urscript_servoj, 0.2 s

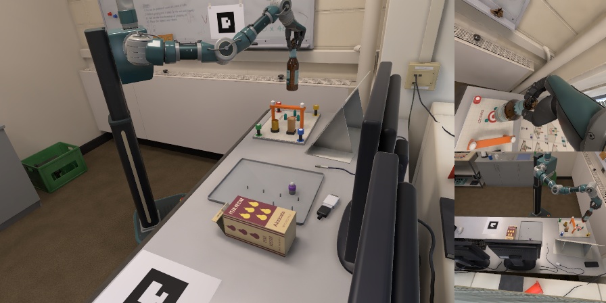R joints 79 10 -22 45 33 -83 -10, 776 -136 1123, 0 0 -100, 94 34 0, 21, tips 15 27 124, 24 62 126, 6 63 125, -10 43 56, -22 41 51. Torso joints 725. Base. Camera 7 -1448 1420, 24 84 -49, 94 -33 -10
servoj([1.3761, 0.1754, -0.3786, 0.7792, 0.5822, -1.4538, -0.1722])
rq_move(200)
set_thumb([0.015, 0.027, 0.124])
set_index([0.024, 0.062, 0.126])
set_middle([0.006, 0.063, 0.125])
set_ring([-0.010, 0.043, 0.056])
set_little([-0.022, 0.041, 0.051])
set_torso([0.725])
set_base([0.000, 0.000, 0.0000])

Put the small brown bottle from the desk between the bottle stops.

servoj([1.2867, 0.1856, -0.3769, 0.8239, 0.5755, -1.4040, -0.1718])
rq_move(239)
set_thumb([0.018, 0.050, 0.117])
set_index([0.022, 0.048, 0.121])
set_middle([0.006, 0.053, 0.121])
set_little([-0.021, 0.041, 0.051])
set_base([0.000, 0.000, -0.0002])
